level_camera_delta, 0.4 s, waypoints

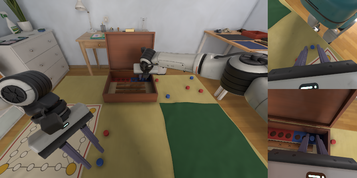R 62 402 564, -1 82 58, 100 0 1, 28. L -127 371 95, 35 91 -24, -57 0 -82, 40. Base. Head 0 42. Camera 432, 0 67 74, 100 0 0

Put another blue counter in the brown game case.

R506439484500501500500 L500500500500500500500 B500500500
